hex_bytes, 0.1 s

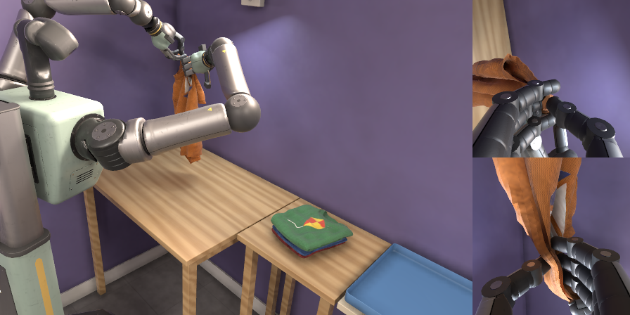R -155 299 1397, -50 41 76, -83 1 -56, 2, tips 0 -7 142, 23 8 145, 0 12 146, -23 13 146. L -196 241 1396, 46 61 64, 56 -76 33, 0, tips 0 3 143, 23 1 144, 0 -13 149, -23 1 144. Base. Camera 788, 3 43 90, 100 -6 0

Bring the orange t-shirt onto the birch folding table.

800800800800800800FFF800800800800800800800800800800800800800800800800800800FFF80085A8268007CC81A8007C081A8007C981A800800800
